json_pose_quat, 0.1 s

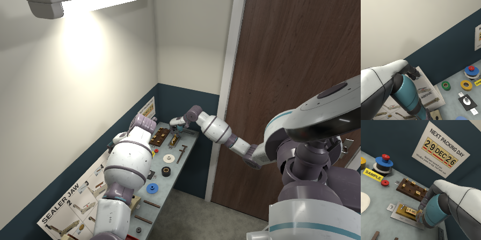R 621 -567 917, 5 -2 -100, 99 -16 5, 0, tips 21 44 153, 24 72 155, 9 55 79. L 686 -95 1151, 0 0 -100, -100 0 0, 119, tips 21 13 152, 30 -130 154, 6 -130 154. Base. Camera 224 475 1884, 26 -75 -60, -94 -34 1
{"right": {"position": [0.621, -0.567, 0.917], "rotation": [0.024, 0.762, 0.647, 0.014], "gripper": 0.000, "thumb": [0.021, 0.044, 0.153], "index": [0.024, 0.072, 0.155], "middle": [0.009, 0.055, 0.079]}, "left": {"position": [0.686, -0.095, 1.151], "rotation": [0.000, 0.707, -0.707, 0.000], "gripper": 0.119, "thumb": [0.021, 0.013, 0.152], "index": [0.030, -0.130, 0.154], "middle": [0.006, -0.130, 0.154]}, "base": [0.000, 0.000, 0.000]}

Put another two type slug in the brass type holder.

{"right": {"position": [0.621, -0.566, 0.910], "thumb": [0.022, 0.056, 0.149], "index": [0.026, 0.059, 0.151]}, "left": {"position": [0.687, -0.095, 1.151]}}
